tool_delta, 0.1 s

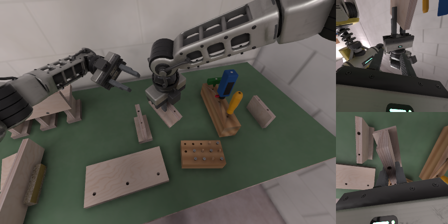R -3 365 335, 2 97 23, 76 -17 63, 17. L -113 276 355, 84 1 -54, 49 -45 75, 42. Base. Head 0 50. Camera 535, 0 77 64, 100 0 0

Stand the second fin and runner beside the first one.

R506503521506486512483 L500500500 B500500500 E501500
